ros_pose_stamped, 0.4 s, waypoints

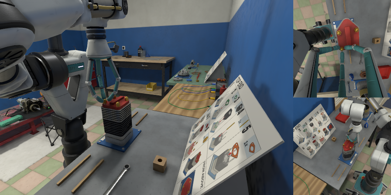R 268 -44 195, 0 0 -100, 76 -65 0, 18, tips 0 -16 200, 13 8 199, -13 8 199. Camera 612 -451 392, -37 86 -36, 92 39 -2
pose: {position: {x: 0.2682, y: -0.0439, z: 0.1945}, orientation: {x: -0.907, y: -0.420, z: -0.001, w: 0.001}}
gripper: {position: 0.0177}
thumb: {thumb_x: 0.0000, thumb_y: -0.0156, thumb_z: 0.1997}
index: {index_x: 0.0129, index_y: 0.0078, index_z: 0.1990}
middle: {middle_x: -0.0128, middle_y: 0.0080, middle_z: 0.1991}

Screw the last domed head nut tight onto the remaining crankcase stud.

pose: {position: {x: 0.2676, y: -0.0437, z: 0.1870}, orientation: {x: -0.664, y: -0.748, z: 0.000, w: -0.001}}
gripper: {position: 0.0176}
index: {index_x: 0.0129, index_y: 0.0079, index_z: 0.1990}
middle: {middle_x: -0.0124, middle_y: 0.0077, middle_z: 0.1990}
